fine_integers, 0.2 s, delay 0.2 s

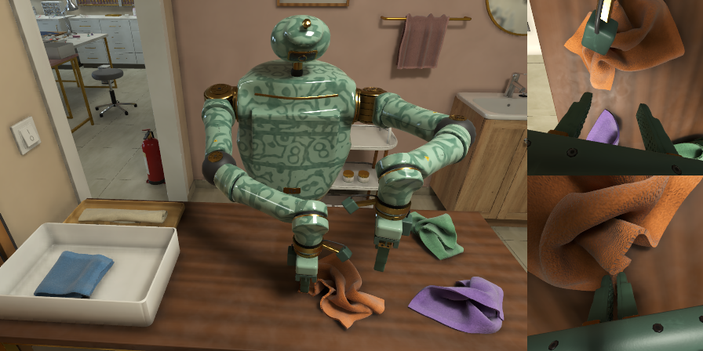R 557 27 16, 0 1 -100, 100 -7 0, 7. L 570 187 140, 0 0 -100, -97 25 0, 60. Base. Camera 1153 -40 686, -86 -5 -51, -6 100 0
55675,2684,1572,-22919,-21377,-40,714,57033,18701,13953,19199,-24848,-76,5968,0,0,0

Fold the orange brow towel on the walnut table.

55346,2715,1415,-22906,-21362,90,282,57069,18694,13946,19200,-24849,-72,5968,-1,-1,3
